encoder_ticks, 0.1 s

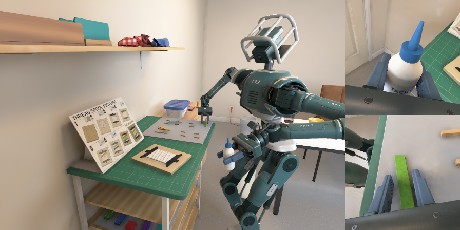R joints 59 102 -102 111 -31 48 -114, 264 -355 24, 17 75 -64, 97 -23 -1, 31. L joints 95 112 -116 139 4 -37 -100, 405 427 172, 91 14 -39, 15 -99 0, 38. Torso joints 425. Base. Camera 659 1065 550, -10 -95 -31, -99 11 0
2715,3213,892,3309,1691,2597,748,31,3133,3326,727,3627,2096,1627,907,38,425,0,0,2048

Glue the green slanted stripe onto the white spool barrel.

2715,3213,891,3309,1691,2597,748,0,3133,3327,728,3627,2096,1627,907,29,425,0,0,2048
